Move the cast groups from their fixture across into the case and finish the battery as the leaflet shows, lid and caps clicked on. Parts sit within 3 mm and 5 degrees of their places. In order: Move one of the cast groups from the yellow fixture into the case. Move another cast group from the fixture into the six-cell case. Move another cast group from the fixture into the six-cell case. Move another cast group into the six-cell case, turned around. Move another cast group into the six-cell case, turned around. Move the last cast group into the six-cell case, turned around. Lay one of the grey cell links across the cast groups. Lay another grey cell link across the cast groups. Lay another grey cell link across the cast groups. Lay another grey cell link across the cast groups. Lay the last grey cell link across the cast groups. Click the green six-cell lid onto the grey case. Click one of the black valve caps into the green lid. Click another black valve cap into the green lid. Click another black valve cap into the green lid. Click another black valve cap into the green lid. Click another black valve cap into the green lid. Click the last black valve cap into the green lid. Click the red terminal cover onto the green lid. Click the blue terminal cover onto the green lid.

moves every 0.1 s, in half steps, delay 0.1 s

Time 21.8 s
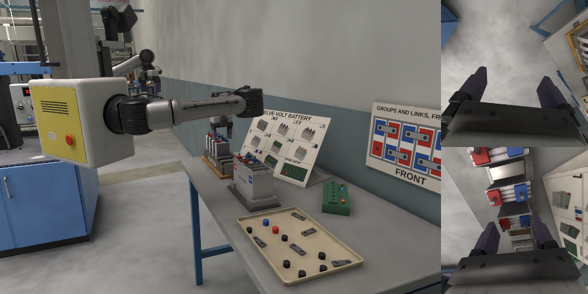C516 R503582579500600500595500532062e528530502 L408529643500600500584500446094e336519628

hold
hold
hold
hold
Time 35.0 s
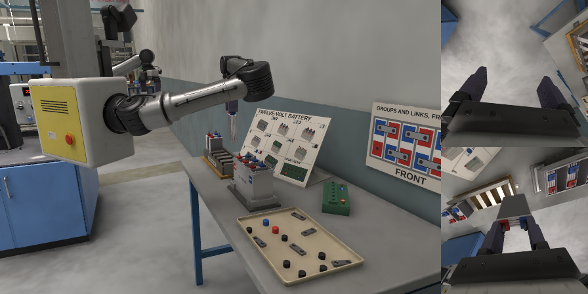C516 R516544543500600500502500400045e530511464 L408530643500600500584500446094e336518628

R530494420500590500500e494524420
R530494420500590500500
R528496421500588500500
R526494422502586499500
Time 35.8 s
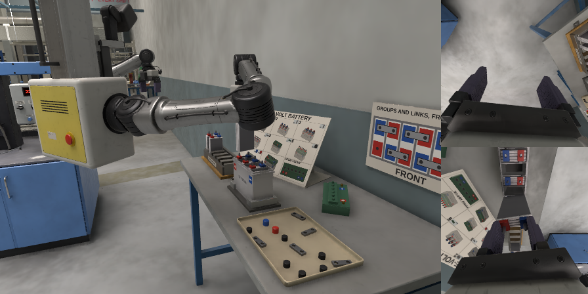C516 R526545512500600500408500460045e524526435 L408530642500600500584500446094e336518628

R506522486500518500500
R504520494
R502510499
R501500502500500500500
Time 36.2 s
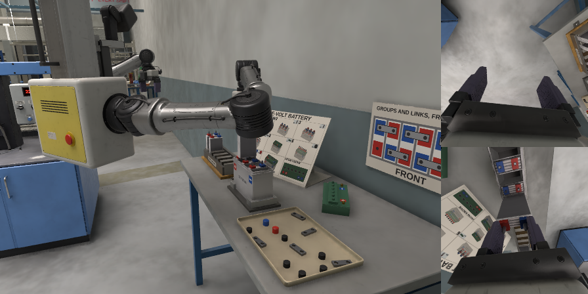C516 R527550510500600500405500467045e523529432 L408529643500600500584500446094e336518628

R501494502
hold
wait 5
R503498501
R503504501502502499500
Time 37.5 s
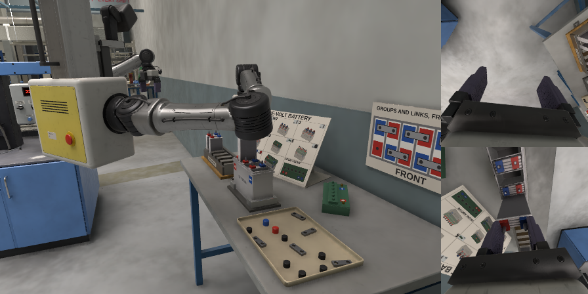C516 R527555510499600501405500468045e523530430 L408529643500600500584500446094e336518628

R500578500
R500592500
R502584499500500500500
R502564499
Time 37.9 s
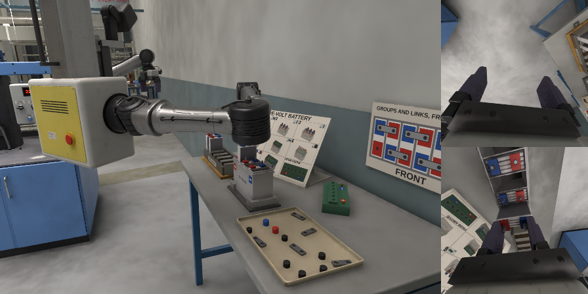C516 R527573510499600501405500468045e522534428 L408530643500600500584500446094e336518628

R502540499
R500524500
R500508500
hold
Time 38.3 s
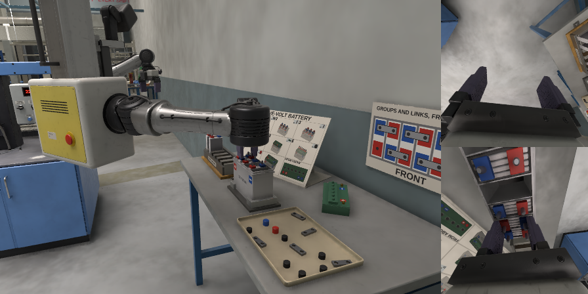C516 R527582510499600501405500468045e521534428 L408529643500600500584500446094e336518628

hold
R502502499500500500514
R502502499500500500513
hold
hold
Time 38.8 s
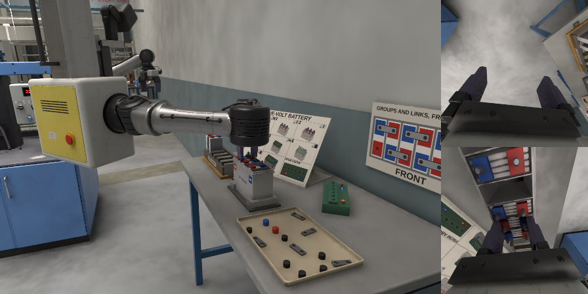C516 R527583510499600501405500468052e521534428 L408530643500600500584500446094e336518628

hold
R500500500
R500490500
R500472500
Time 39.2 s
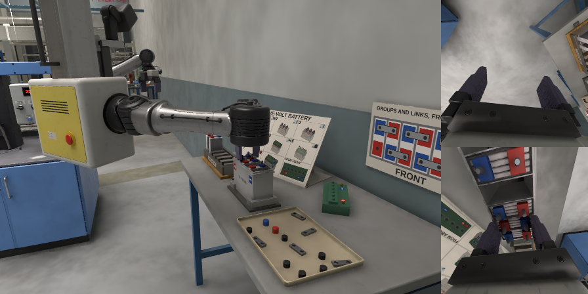C516 R527583510499600501405500468058e521535428 L408530643500600500584500446094e336518628

R497462508500492500504
R492462524500478500500
R485470546500458500500
R477486570500436500500
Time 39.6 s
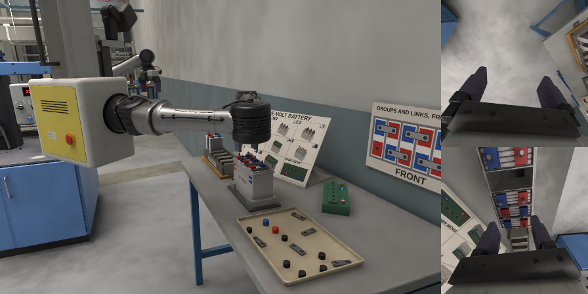C516 R526575513499600501410500457058e522533430 L408530642500600500584500446094e336518628

R471498586499420498500
R469500594499410498500e530464597
R467500595498408501500e524464606
R467498595500408500500e517468606
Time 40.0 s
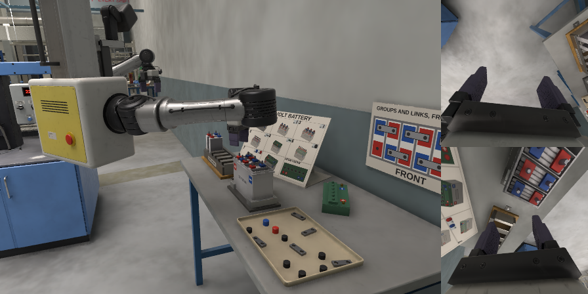C516 R520574532500600500451500413062e529526448 L408529643500600500584500446094e336518628

R467500595500408500500
R467500595500408500500
R468500597500408500500
R466500597500408500500
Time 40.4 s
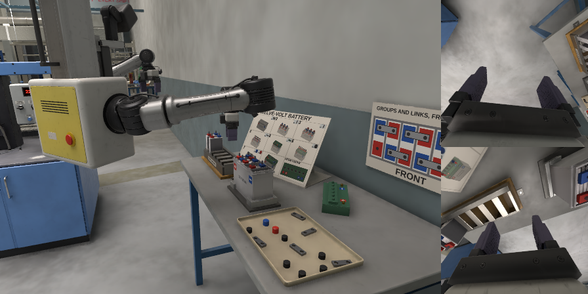C516 R513574553500600499517499402062e532521471 L408529643500600500584500446094e336518628

R466500597502408499500e487490600
R467500595503406501500e481488597
R467500595500406500500
R467500595500408500500
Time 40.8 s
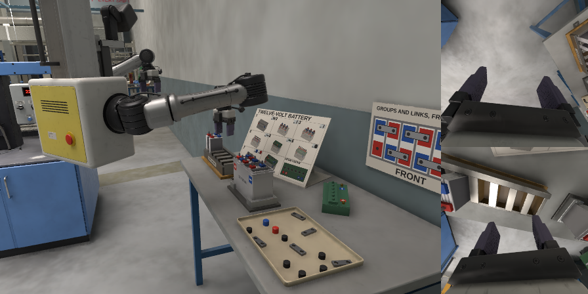C516 R506574573500600499577500436062e529519493 L408529643500600500584500446094e336518628

R468498597500408500500
R468500597502408499500
R469500587502414499500e459502583
R474500573502428499500
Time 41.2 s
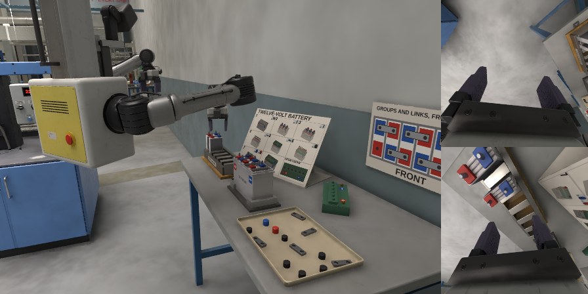C516 R497574596500600499600500506062e520521518 L408529643500600500584500446094e336518628

R484504553502448499500
R492518529500472500500
R496520511500488500500
R501510502
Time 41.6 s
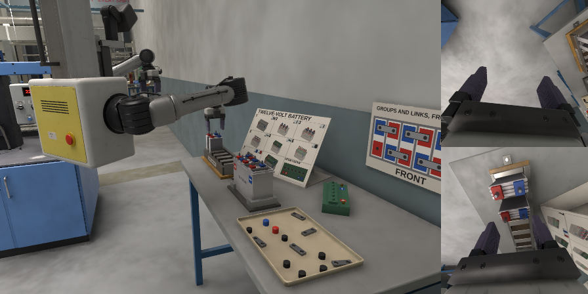C516 R495577604500600500595500532062e516523526 L408529643500600500584500446094e336518628

hold
hold
R500500500
hold
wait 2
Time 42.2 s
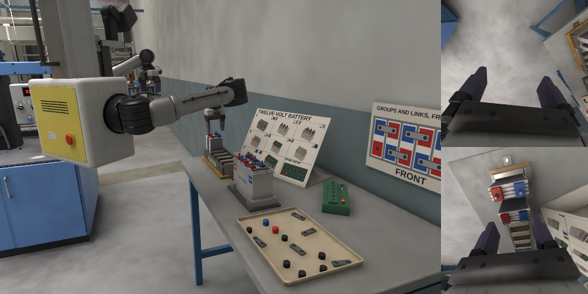C516 R495577604500600500595500532062e516523526 L408529643500600500584500446094e336518628

R500512500
R500522500
R499528498
R500526500500500500474
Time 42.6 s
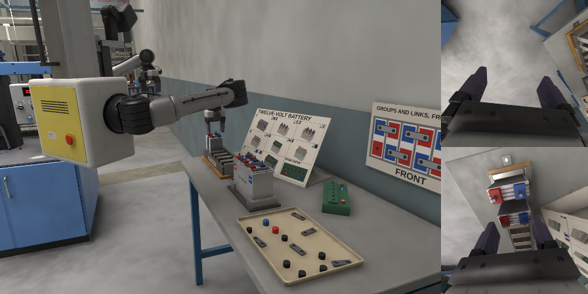C516 R495581604500600500595500532062e516525526 L408529643500600500584500446094e336518628

R500516500
hold
hold
hold
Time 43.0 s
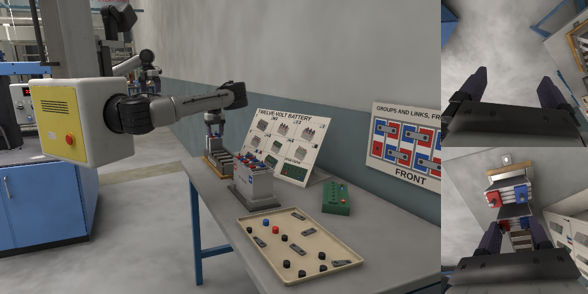C516 R495583604500600500595500532048e516526526 L408529643500600500584500446094e336518628

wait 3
R500498500
R500488500
R500472500
R501440502
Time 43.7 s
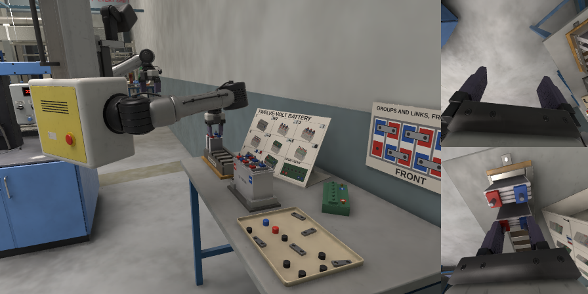C516 R495583604500600500595500532045e516526526 L408530643500600500584500446094e336518628

R502412504e496450496
R503384501
R503372496500504500500
R506382481500516500500
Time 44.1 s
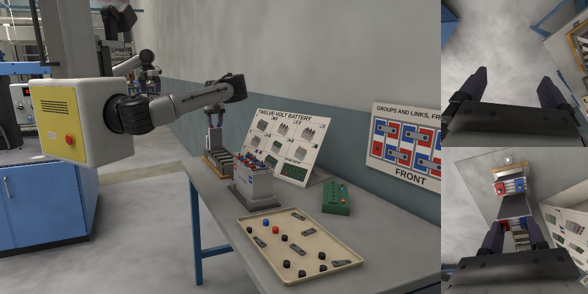C516 R495563604500600500595500532045e515515524 L408529643500600500584500446094e336518628

R513402464502530499500e509450464
R522432442502548499500e522462446
R527458424500564500500e531472428
R534480407500578500500e539486409
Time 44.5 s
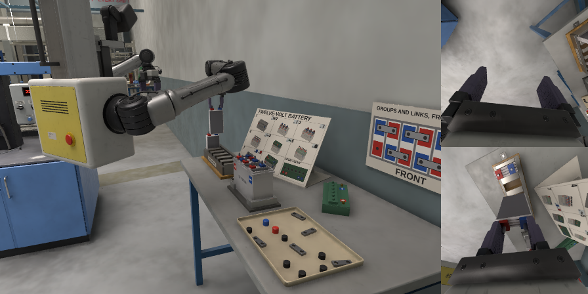C516 R497546596500600500599500510045e517508517 L408529643500600500584500446094e336518628

R538490396500588500500e539490395
R539496391500592500500e535496391
R539496391500592500500e530502389
R539498391501592502500e524508387
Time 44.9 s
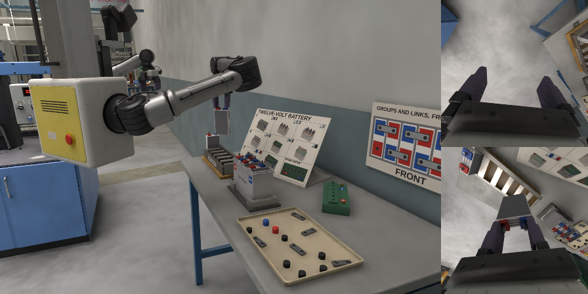C516 R505544575501600500586500450045e525506496 L408530642500600500584500446094e336518628

R539498391501592502500e517512386
R539496391500592500500e511518387
R539496389500592500500e505524388
R539496391500592500500e498530389
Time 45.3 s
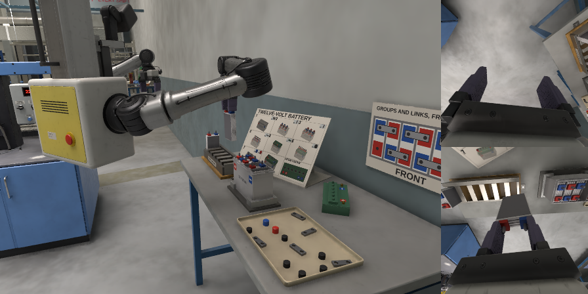C516 R513544551500600500535500406045e529508472 L408530642500600500584500446094e336518628

R539498391500592500500e493540392
R539496391500592500500e488548394
R539496391500592500500e482554397
R539496391500592500500e477558404
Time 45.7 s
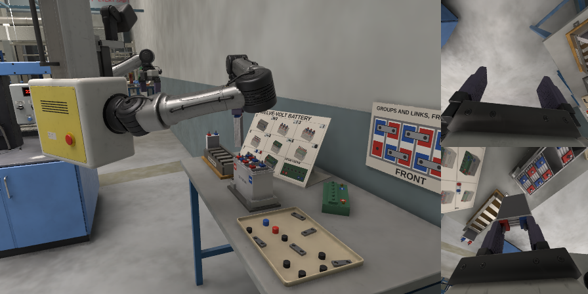C516 R522544524500600500460500408045e527520443 L408530643500600500584500446094e336518628

R538496396500588500500e473556415
R532498408500578500500
R527498424500564500500
R522508445500548500500
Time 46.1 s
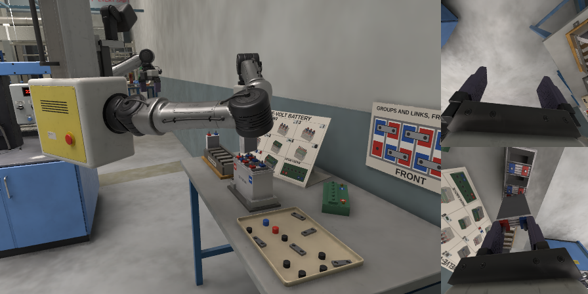C516 R529544503500600500415500448045e521531427 L408529642500600500584500446094e336518628

R516518461500534500500
R510522479500518500500
R505520493
R502512499498502501500
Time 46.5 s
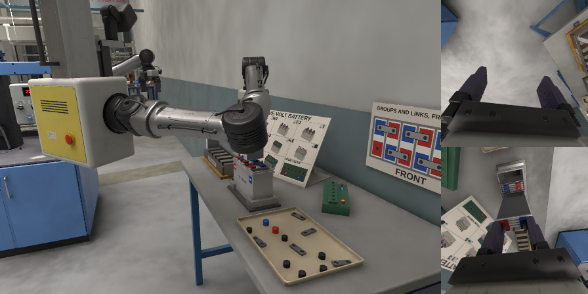C516 R531548496500600500406500467045e518536423 L408530643500600500584500446094e336518628

hold
hold
hold
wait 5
R503498501502500499500
